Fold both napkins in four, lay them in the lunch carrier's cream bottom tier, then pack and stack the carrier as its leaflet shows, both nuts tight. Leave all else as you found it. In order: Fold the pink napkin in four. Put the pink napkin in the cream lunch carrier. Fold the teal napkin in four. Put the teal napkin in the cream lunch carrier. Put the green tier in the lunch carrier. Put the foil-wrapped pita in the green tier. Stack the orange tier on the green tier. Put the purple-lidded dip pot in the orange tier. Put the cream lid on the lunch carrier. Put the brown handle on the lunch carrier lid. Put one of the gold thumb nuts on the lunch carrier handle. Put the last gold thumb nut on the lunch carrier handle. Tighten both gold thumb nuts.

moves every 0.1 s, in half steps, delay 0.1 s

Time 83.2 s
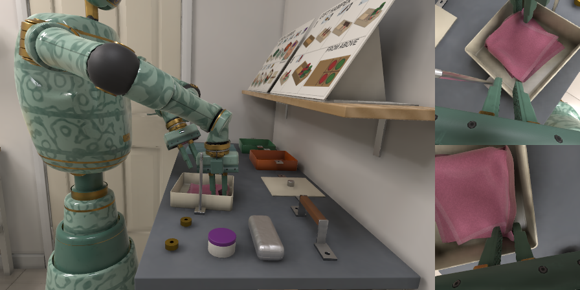C513 R505582423508600499599492492019e452499377 L484568458545583468414530458019e473515548

R510452499 L495490613506504506500e491472609
R504438500 L504500616511510509500
R500430504 L512506615515514513500
R501432510 L516510615517516515500
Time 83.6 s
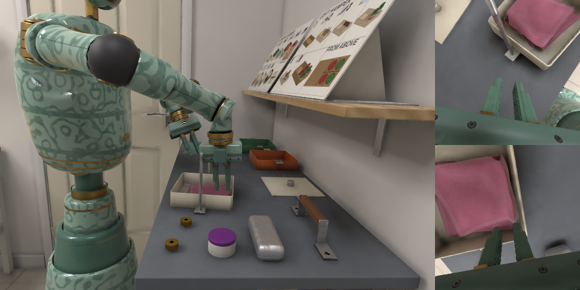C513 R506573423508600499599492492019e452494376 L484566481541586469412528462019e471509570

R509436517496500498500 L518510615517516517500
R520442523492498495500 L518510615517516517500
R546462533477492484500 L518510617517516517500
R571482537464490474500 L518510615517516515500
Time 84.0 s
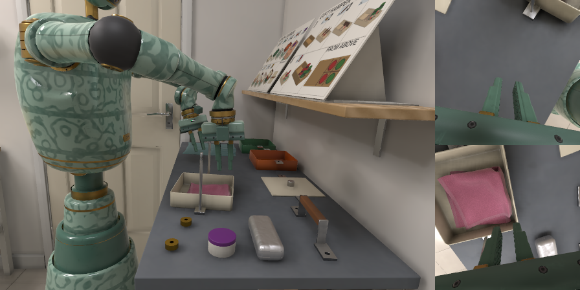C513 R508559426510599497599490492019e454487377 L487568505528593476406522476019e464501589

R566494534466490474500 L518510617517516515500
R548496523477494482500 L518510615517514515500
R523498511487496489500 L518508613517514515500
L518508613517516515500
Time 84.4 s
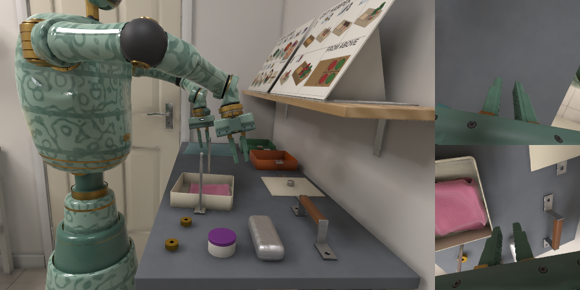C513 R521557432526594477597474502019e463485391 L492570529515598485402514489019e455496602

R500500500 L518510615519516515500
L518514613517516515500
L513530599513512511500
L508546584511508507500
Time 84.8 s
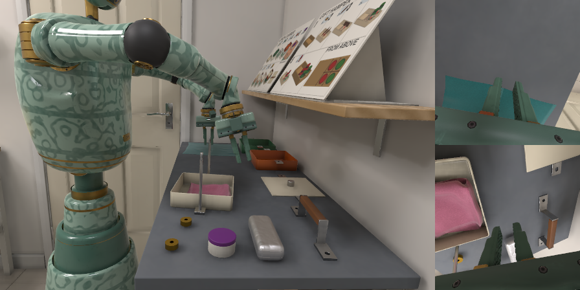C513 R522557433528593475596472504019e463485392 L496572553503600496400503502019e449493608

L502548554506504504500
L500536528
L499520512
hold
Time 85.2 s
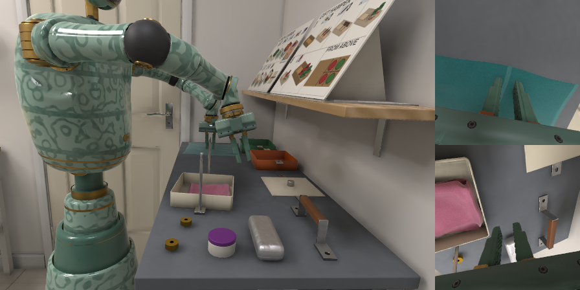C513 R522557433528593475596472504019e463485392 L497581565499600500400499506019e446496609

L500500500
hold
L500500500
L500506500
L500512500502500498500
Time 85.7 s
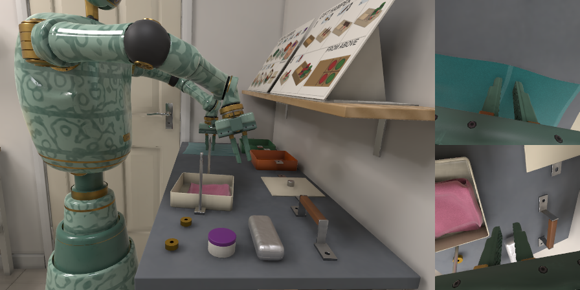C513 R522557433528593475596472504019e463485392 L497582566500600500400500505019e446497609

L500514500
L500514500
L500510500
hold
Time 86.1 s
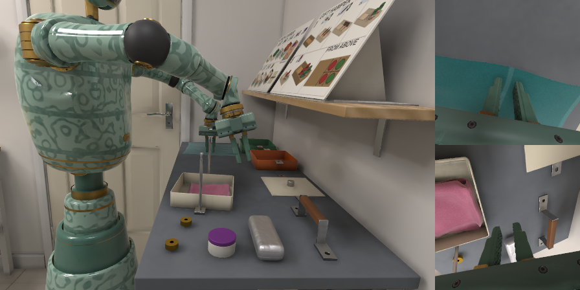C513 R522557433528593475596472504019e463485392 L497585566500600501400500505019e447498609

L500502500
L498502500
L498504500
L500504496
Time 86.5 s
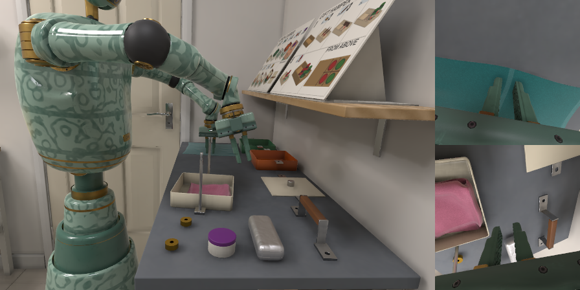C513 R522557433528593475596472504019e463485392 L497586566500600501400500506019e447499608

L500504476500498500500
L501502454500494500500
L503502432500490500500
L504502416500488500500
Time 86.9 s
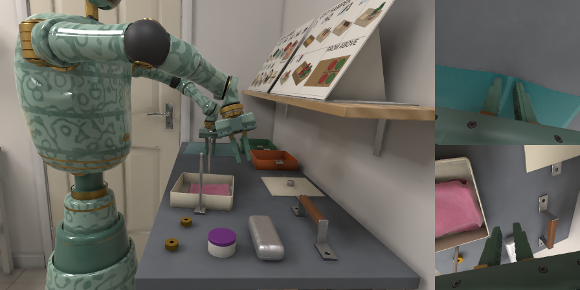C513 R522557433528593475596472504019e463485392 L497587561500600501400500504019e449500606

L504502408500490500500
L502502404498494500500
L502502404
L504502404
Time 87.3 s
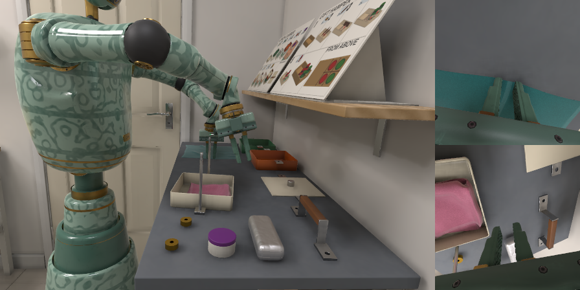C513 R522557433528593475596472504019e463485392 L498587543500600501400500497019e458502597

L504502404
L504502406
L504502404
L504502406
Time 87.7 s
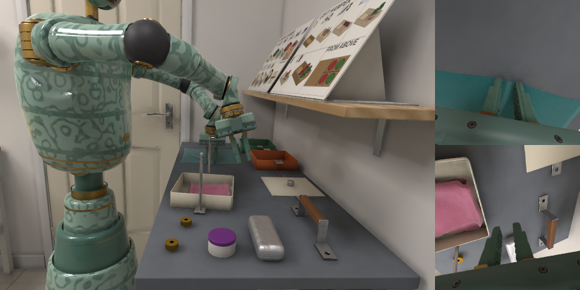C513 R522557433528593475596472504019e463485392 L499587524500600501400500497019e467505584

L504502406
L504502406
L502502406
L502502410
